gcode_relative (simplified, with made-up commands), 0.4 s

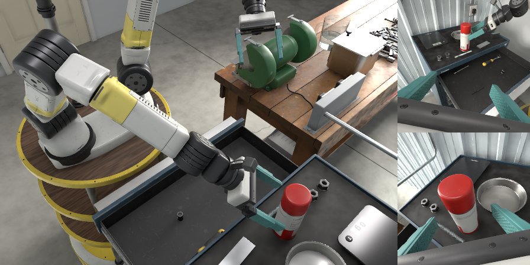R 747 129 234, 57 52 -63, 67 -74 0, 110. L 405 434 348, 67 -49 -55, -66 -74 -14, 110. Camera 946 -304 947, -52 46 -73, 66 75 0

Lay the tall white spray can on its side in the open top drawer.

T1 G91 G1 X26.7 Y25.7 Z-32.5 A-0.1 B0.3 C-0.2 S70.0
T2 G91 G1 X0.6 Y0.1 Z-0.2
